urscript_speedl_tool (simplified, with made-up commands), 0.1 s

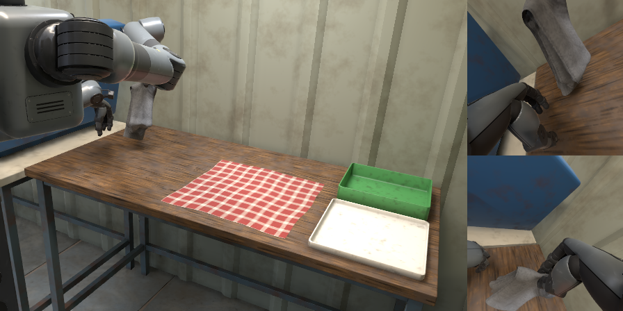R -300 332 1495, -1 100 0, -26 0 97, 2, tips 15 33 124, 24 51 125, 6 52 125, -13 48 121. L -438 495 1422, -1 100 -2, -8 -2 -100, 46, tips 17 -15 123, 26 -78 124, 6 -78 124, -15 -78 121. Base. Camera 587, 2 37 93, 100 -6 0

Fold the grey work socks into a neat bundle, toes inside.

right: speedl(in_tool([0.000, 0.000, 0.000, 0.00, 0.00, 0.00]), a=5)
right: rq_move(255)
right: set_thumb([0.000, 0.000, 0.000])
right: set_index([0.000, 0.000, 0.000])
right: set_middle([0.000, 0.000, 0.000])
right: set_ring([0.000, 0.000, 0.000])
left: speedl(in_tool([0.000, 0.000, 0.000, 0.00, 0.00, 0.00]), a=5)
left: rq_move(132)
left: set_thumb([0.000, 0.000, 0.000])
left: set_index([0.000, 0.000, 0.000])
left: set_middle([0.000, 0.000, 0.000])
left: set_ring([0.000, 0.000, 0.000])
set_base([0.000, 0.000, 0.00])
